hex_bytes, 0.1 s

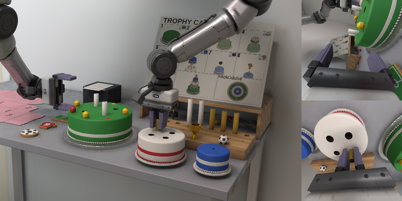R 36 368 1100, 0 100 1, -90 -1 43, 16. L -261 354 1350, 92 0 -39, 0 100 0, 94. Base. Camera 465, 1 26 96, 100 -4 0

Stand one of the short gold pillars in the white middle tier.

800800800800800800ACD800800800800800800000800800800
